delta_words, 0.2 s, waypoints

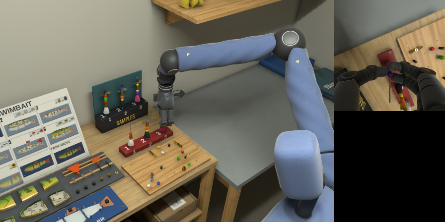R 35 979 1256, 0 100 0, 22 0 -98, 2, tips 0 -15 159, 15 6 159, -15 14 161. Base. Camera 1937, 3 59 81, 100 -5 0

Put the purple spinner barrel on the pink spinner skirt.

R down 6 near 1 tipaway 0 close 2i500500500m500499500 B500500500
